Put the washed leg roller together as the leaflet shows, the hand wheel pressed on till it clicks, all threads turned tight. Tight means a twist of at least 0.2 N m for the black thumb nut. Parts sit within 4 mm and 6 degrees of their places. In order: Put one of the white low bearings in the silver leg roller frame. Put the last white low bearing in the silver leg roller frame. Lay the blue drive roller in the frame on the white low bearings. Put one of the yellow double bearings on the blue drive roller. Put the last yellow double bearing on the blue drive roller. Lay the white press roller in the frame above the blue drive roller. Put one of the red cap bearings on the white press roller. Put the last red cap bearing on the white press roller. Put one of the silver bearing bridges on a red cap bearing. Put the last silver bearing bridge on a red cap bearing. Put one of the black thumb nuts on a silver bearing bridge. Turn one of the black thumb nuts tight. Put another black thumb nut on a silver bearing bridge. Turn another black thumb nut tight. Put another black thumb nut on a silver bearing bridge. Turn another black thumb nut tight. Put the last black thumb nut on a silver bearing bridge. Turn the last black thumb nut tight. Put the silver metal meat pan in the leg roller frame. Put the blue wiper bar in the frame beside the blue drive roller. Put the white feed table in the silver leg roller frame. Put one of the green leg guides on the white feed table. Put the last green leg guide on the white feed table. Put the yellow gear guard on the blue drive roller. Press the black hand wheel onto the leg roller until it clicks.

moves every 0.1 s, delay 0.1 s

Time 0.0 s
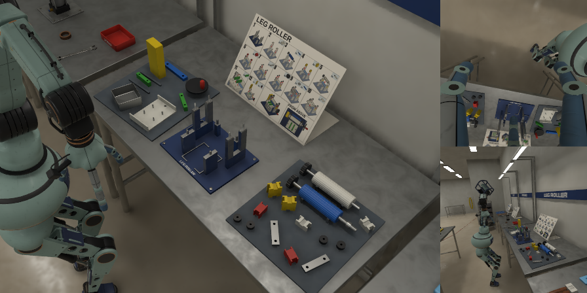C549 R425726419500600501462499592142t500418647i571541647m429541647e369654485

hold
B501499500
B502497502
B504493503
B506489505
B508486506
B510483508
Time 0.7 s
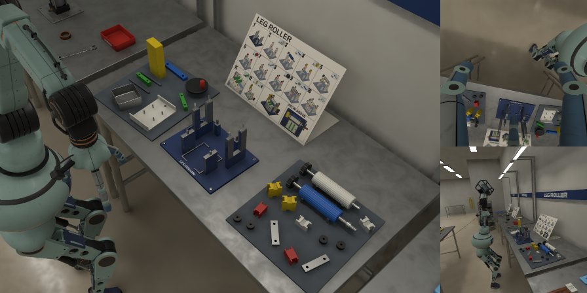C549 R429726417500600501461500592142t500418647i571541647m429541647e373654483

B511480509
B513477510
B515475511
B516472513
B517470514
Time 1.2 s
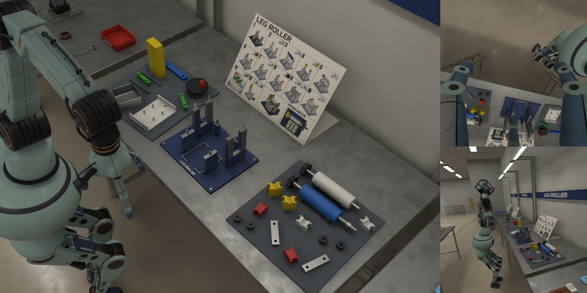C549 R443726411500600501457499590142t500418647i571541647m429541647e386654474

B519468515
B520466515
B521465516
B521464516
B522463517
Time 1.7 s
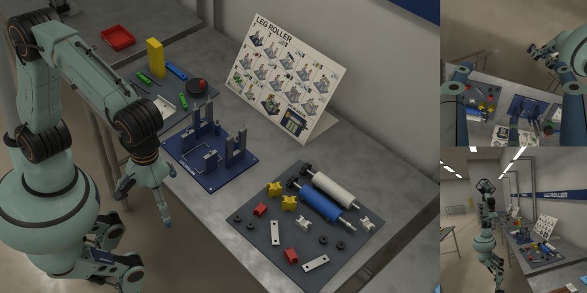C549 R465726404500600501452499588142t500418647i571541647m429541647e405654464

B523462518
B523461518
B522462517
B522462517
B521464517
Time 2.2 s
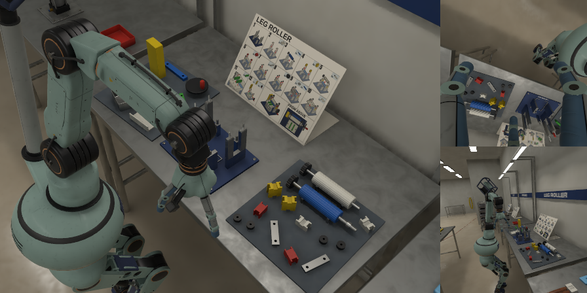C549 R491726398500600501446499584142t500418647i571541647m429541647e427654453

B521464516
B520465516
B520466515
B519469514
B517471513
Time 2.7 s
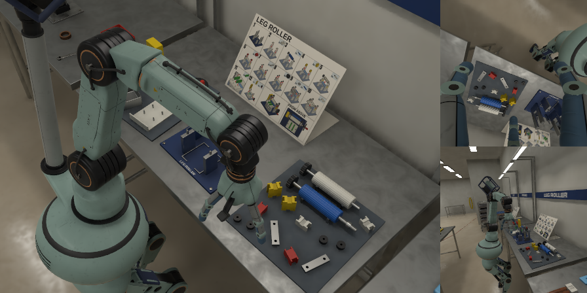C549 R515726393500600501441499581142t500418647i571541647m429541647e447654445

B515473512
B514476511
B513479510
B511481509
B509484507
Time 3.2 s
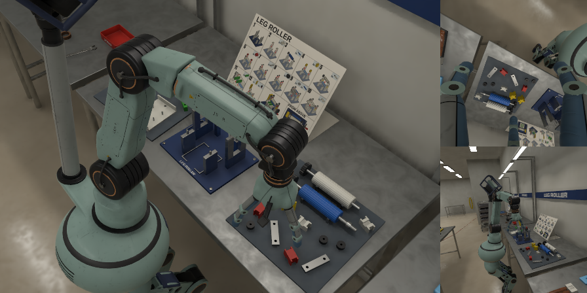C549 R532726391500600501438499578142t500418647i571541647m429541647e461654440

B507488506
B505491504
B503494502
hold
hold
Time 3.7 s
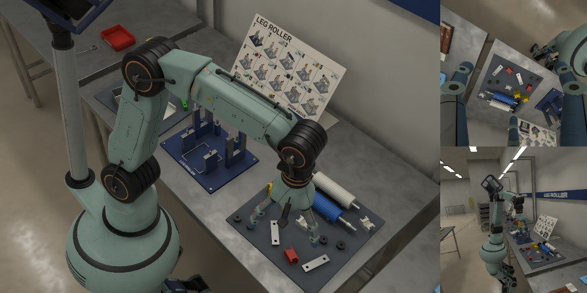C549 R538726390500600501436499577142t500418647i571541647m429541647e466654438

hold
hold
hold
R503499501500502500500t500505500i495497500m505497500
R506499504500504500500t500512500i490494500m510494500
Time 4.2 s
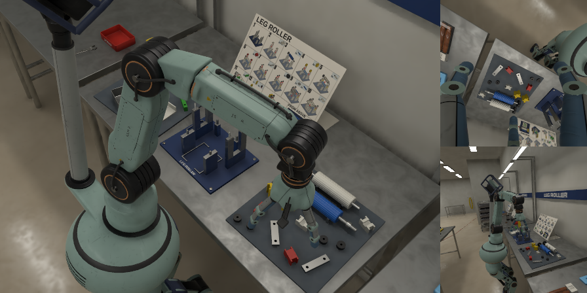C549 R538726390500600501437499577142t500418647i571541647m430541647e466654438

R512505508500508500500t500511500i490494500m510494500
R519512511500513500500t500509499i491495499m509495499
R525518514500517500500t500506500i491495500m509495500
R529522517500520499500t500505500i490495500m510495500
R531524519500522499500t500506500i490494500m510494500
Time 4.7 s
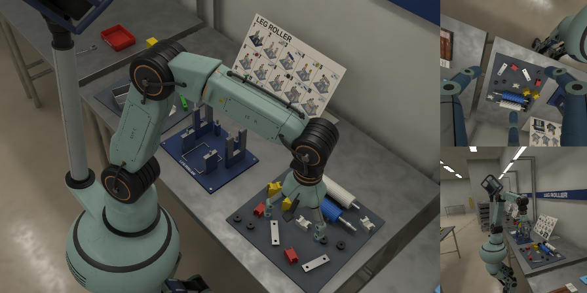C549 R548732396499600500456499590112t500434647i555531647m445532647e473657437

R532525519500522499500t500507500i490494500m510494500
R532526519500522499500t500508500i490494500m510494500
R532526519501522499500t500508500i490494500m510494500
R532526519501522499500t500508500i490494500m510494500
R531526519500522499500t500509500i490494500m510494500
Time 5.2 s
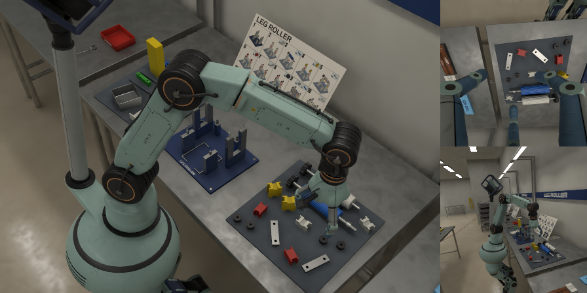C549 R566746407500600500498500600081t500446647i539523647m461523647e488663435

R531526519500522499500t500509500i489494500m511494500
R532526519501522499500t500511500i495497500m505497500
R532526518501522499500t500512500i495497500m505497500
R531526518500522500500t500512500
R531526519500522500500t500503499i493496498m507496498
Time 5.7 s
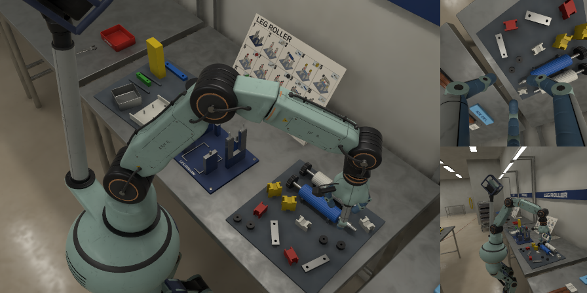C549 R583761417500600500539500592053t500462647i528516647m472516647e503675436

R531527519500521499500t500512496i482490493m518490493
R530527518500521499500t500505499i495497498m505497498
R530527518500522499500t500512497i490494496m510494496
R531527518500521499500t500497502i510506504m490506504
R530526517501520499500
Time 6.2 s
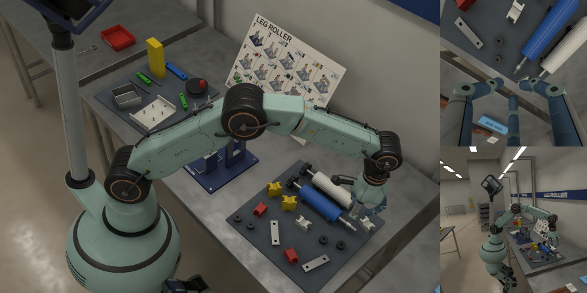C549 R600775427499600500573501568024t500475644i516509643m484509643e519692438

R525524515501517499500
R520520512500514499500
R512515508500509499500i502501500m498501500
R506510503500504499500
R503504501500502499500
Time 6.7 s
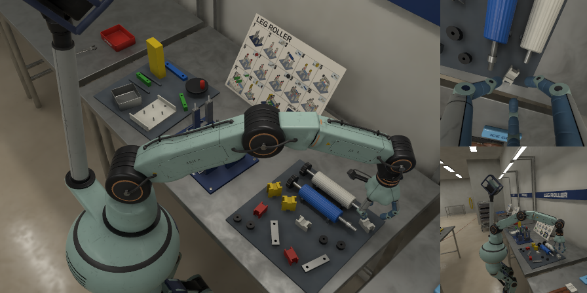C549 R611787434499600500588501547045t500469646i526515647m474515647e526706439

R501501500
hold
hold
R499509498
R499518496
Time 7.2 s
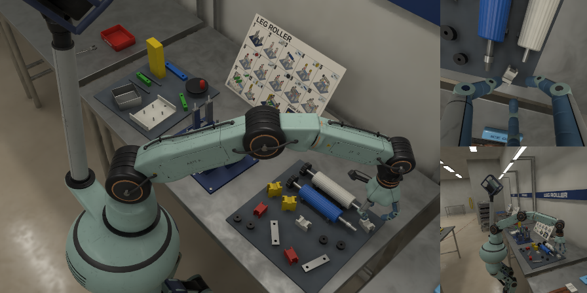C549 R612787434500600500589500546046t500469646i527516647m473515647e527706439

R500523497
R500523499
R500518500
R500513500
R500506500
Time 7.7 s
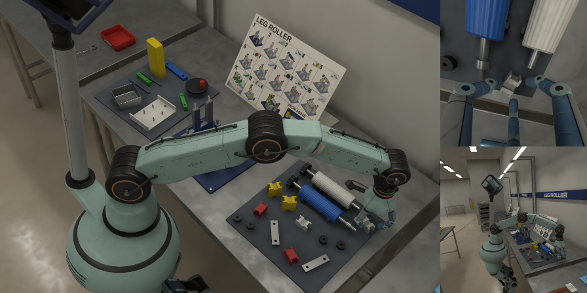C549 R611799433500600500589500546046t500469646i527516647m473515647e528710439

hold
hold
Rt500506500i495497500m505497500
Rt500502500i498499500m502499500
Rt500504499i494496498m506496498
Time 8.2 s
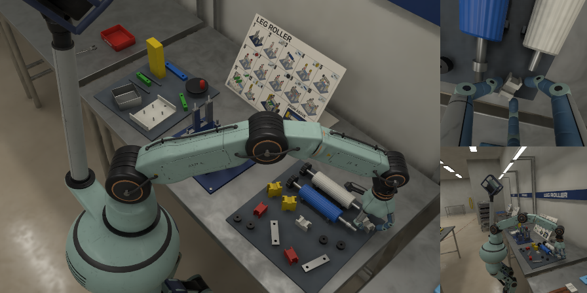C549 R611800433500600500589500546040t500472646i524514647m476514647e528710439

Rt500505500i496497500m504497500
Rt500504500
Rt500499501i497499501m503499501
Rt500502499i498499499m502499499
Rt500506498i494496497m506496497
Ri495496497
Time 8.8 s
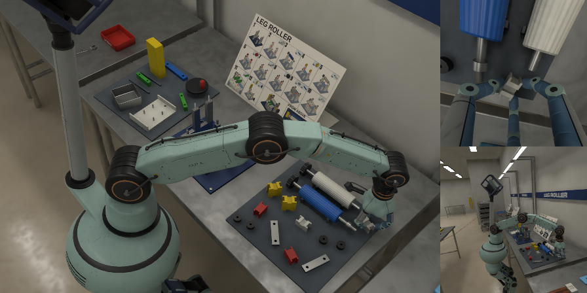C549 R611799433500600500589500546032t500474647i520512646m480512646e528710439

Rt500507498
hold
Ri497496499m502496499
hold
R500498500
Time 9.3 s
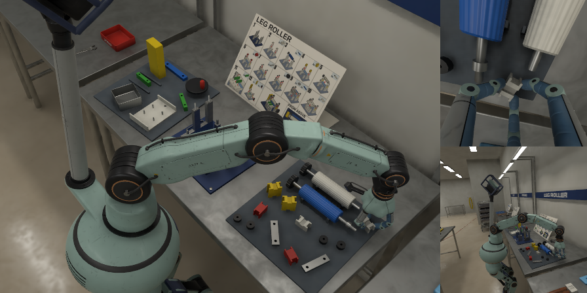C549 R611800433500600500589500546029t500476646i518512646m482511646e528710439

R499487500
R497474502500499500500
R489460508500496500500i498495498
R480451515500492500500
R469453523500488501500
